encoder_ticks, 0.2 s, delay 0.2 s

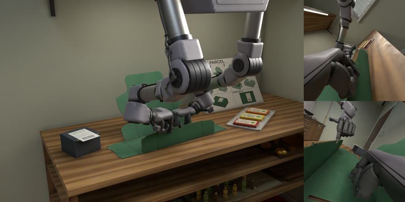R joints -2 -2 69 66 -79 -100, 294 -39 12, -10 50 -86, 16 86 48, 0, tips 21 44 80, 20 48 125, 5 44 74, -11 40 66, -27 37 60. L joints -32 0 106 70 -67 -108, 202 67 70, 24 -43 -87, -14 87 -47, 0, tips 21 -44 80, 21 -50 126, 5 -43 74, -11 -40 66, -27 -37 60. Torso joints 611. Base. Camera -748 745 525, 81 -52 -27, -54 -84 -3
2029,2021,2831,2803,1147,909,0,21,44,80,20,48,125,5,44,74,-11,40,66,-27,37,60,1682,2051,3253,2843,1281,820,0,21,-44,80,21,-50,126,5,-43,74,-11,-40,66,-27,-37,60,611,0,0,2048

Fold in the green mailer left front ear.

2034,2018,2810,2796,1161,894,0,21,45,80,20,45,123,5,44,74,-11,40,66,-27,37,60,1586,2173,3327,2961,1334,809,0,21,-44,80,21,-47,125,5,-44,74,-11,-40,66,-27,-37,60,610,0,0,2048
